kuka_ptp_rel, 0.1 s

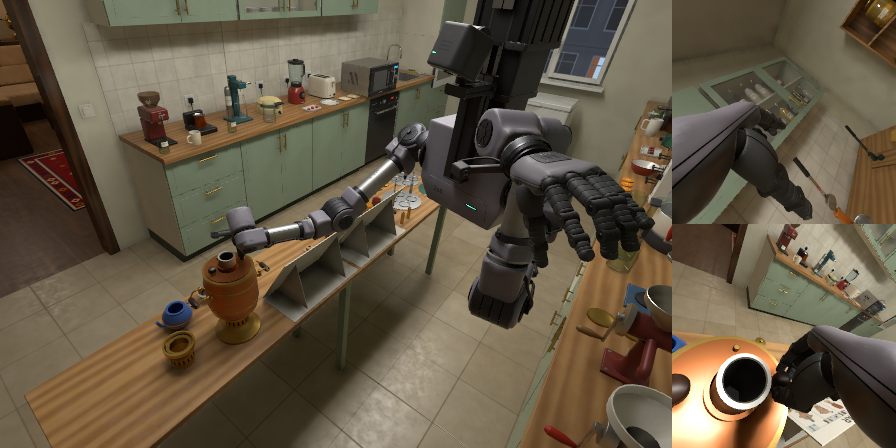R joints 48 6 48 -32 -105 101, 595 -433 331, 1 1 -100, -36 -93 -1, 18, tips 14 31 124, 22 65 125, 5 64 125, -11 40 60, -27 37 55. L joints 72 17 118 137 110 164, 511 433 867, 27 67 -69, -50 -51 -70, 96, tips 15 12 123, 26 -105 124, 5 -106 125, -16 -106 122, -40 -102 103. Torso joints 609. Base. Camera 923 541 1117, -50 -67 -55, -81 58 4

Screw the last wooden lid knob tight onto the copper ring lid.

R: PTP_REL {A1 1.03, A2 0.03, A3 -1.99, A4 0.56, A5 -0.24, A6 2.28}
R: GRIP(3.9)
R: SET_thumb({thumb_x -1.6, thumb_y -7.4, thumb_z 1.9})
R: SET_index({index_x 0.5, index_y 4.0, index_z 0.8})
R: SET_middle({middle_x 0.0, middle_y 3.0, middle_z 1.7})
R: SET_ring({ring_x 0.0, ring_y 0.0, ring_z 1.0})
L: PTP_REL {A1 -0.01, A2 0.05, A3 0.03, A4 0.04, A5 0.03, A6 -0.02}
